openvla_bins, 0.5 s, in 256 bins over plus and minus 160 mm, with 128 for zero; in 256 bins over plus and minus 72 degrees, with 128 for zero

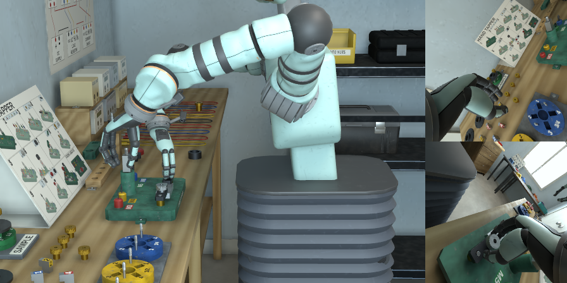R -120 81 1859, 0 96 28, 23 27 -94, 32, tips 13 17 104, 20 61 105, 5 62 105. L -181 41 1419, 1 97 26, 92 9 -38, 19, tips 13 -23 105, 20 -55 105, 5 -55 105. Base. Camera 617, -1 -97 -26

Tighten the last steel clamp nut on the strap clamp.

129 128 127 127 28 100 105 128 128 128 128 129 128 129 128 128 128 128 128 128 128 128 61 128 128 128 128 128 128 128 128 128 128 128 128
